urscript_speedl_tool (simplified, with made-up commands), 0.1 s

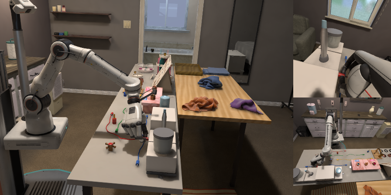R 18 630 1118, 35 93 -9, -25 0 -97, 0, tips 23 51 154, 26 79 156, 9 64 89, -15 62 79, -31 60 72. Base. Camera 672, 1 34 94, 100 -4 0

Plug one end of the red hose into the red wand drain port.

speedl(in_tool([0.008, -0.010, 0.005, 0.00, 0.00, 0.00]), a=5)
rq_move(254)
set_thumb([0.000, 0.000, 0.000])
set_index([0.000, 0.000, 0.000])
set_middle([0.000, 0.000, 0.000])
set_ring([0.000, 0.000, 0.000])
set_little([0.000, 0.000, 0.000])
set_base([0.000, 0.000, 0.00])
